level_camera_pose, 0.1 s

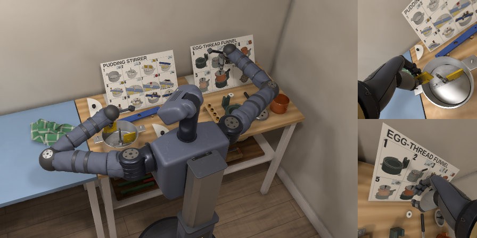R 321 1317 1687, 0 100 0, 6 0 100, 17, tips 15 30 124, 24 62 125, 6 63 125, -10 40 66, -22 39 60. L -262 1343 1231, -3 100 4, 42 5 -91, 3, tips 15 -37 124, 24 -54 126, 6 -55 125, -10 -43 56, -22 -41 51. Base. Camera 1520, 4 72 69, 100 -6 0
R580829672500600500506500600017t500500500i500500500m500500500r500500500l500500500 L435836558497600504542505409003t500500500i500500500m500500500r500500500l500500500 B500500500

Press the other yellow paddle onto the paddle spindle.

R580829672500600500506500600018 L434845558497600504543505410000t502489497i499506498m500506498l501501501
